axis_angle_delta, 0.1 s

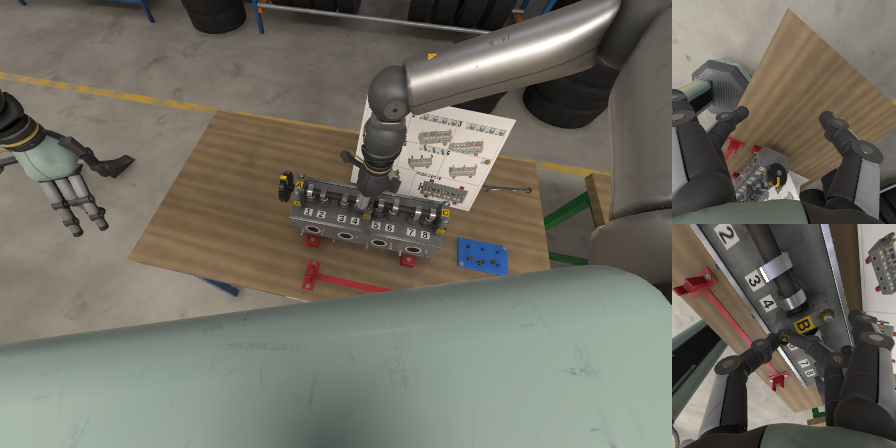R 446 -139 204, -1 -1 -100, 73 -69 0, 8, tips 0 -13 145, 23 78 145, 0 13 146, -23 78 145. L 490 453 315, 0 1 -100, 99 16 0, 83, tips 0 52 145, 23 -102 130, 0 -49 146, -23 -102 129. Base. Camera 117 -6 779, 44 -6 -90, -13 -99 0

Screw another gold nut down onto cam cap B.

right position: 0.0 0.0 -0.5; gripper: 0.0; thumb: 0.0 0.6 -0.2; index: 0.0 0.0 0.0; middle: 0.0 -1.0 -0.4; ring: 0.0 0.0 0.0
left position: 0.0 0.0 0.0; gripper: 8.4; thumb: 0.0 0.0 0.0; index: 0.0 0.0 0.0; middle: 0.0 0.0 0.0; ring: 0.0 0.1 0.1
base: 0.0 0.0 0.0
